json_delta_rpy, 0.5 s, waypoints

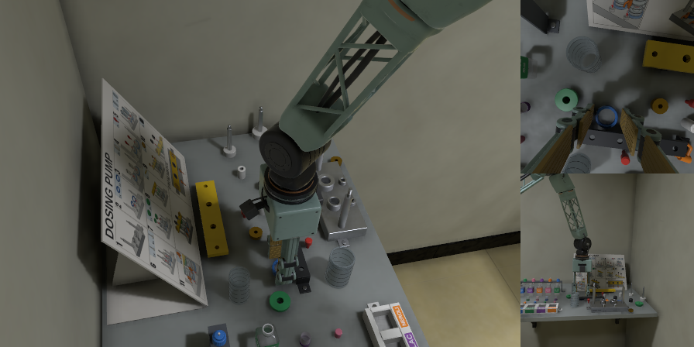R 466 -569 29, 0 0 -100, 0 -100 0, 53. Base. Camera 658 -42 885, -18 -66 -73, -98 22 4

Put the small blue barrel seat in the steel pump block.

{"arm": {"position": {"x": -0.7, "y": 0.1, "z": -2.3}, "rotation": {"roll": 0.0, "pitch": -0.1, "yaw": 0.0}, "grip": 0.22}, "base": {"forward": -0.1, "left": -0.1, "turn_left": 0.0}}
